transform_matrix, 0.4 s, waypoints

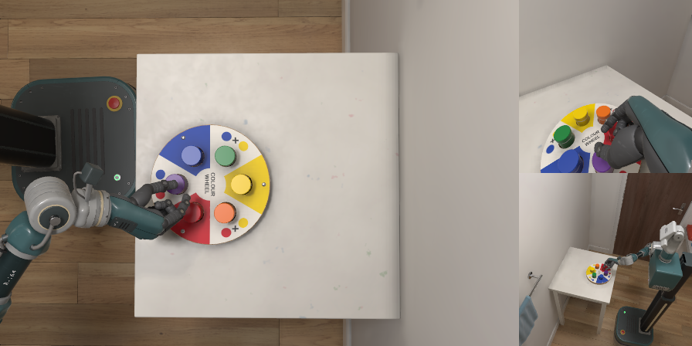R 418 -168 90, 52 43 -74, 64 -77 0, 8, tips 15 31 124, 15 63 126, 7 44 74, -10 40 66, -22 39 60. Camera 589 -172 1052, -2 3 -100, 100 -4 -3
matrix: 0.567 0.639 0.520 0.418 0.468 -0.769 0.434 -0.168 0.677 -0.003 -0.736 0.090; gripper: 0.008; thumb: 0.015 0.031 0.124; index: 0.015 0.063 0.126; middle: 0.007 0.044 0.074; ring: -0.010 0.040 0.066; little: -0.022 0.039 0.060

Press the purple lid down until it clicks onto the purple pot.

matrix: 0.593 0.522 0.613 0.446 0.366 -0.853 0.372 -0.239 0.717 0.004 -0.697 0.134; gripper: 0.048; thumb: 0.015 0.001 0.124; index: 0.015 0.092 0.126; middle: 0.006 0.044 0.074; ring: -0.010 0.040 0.065
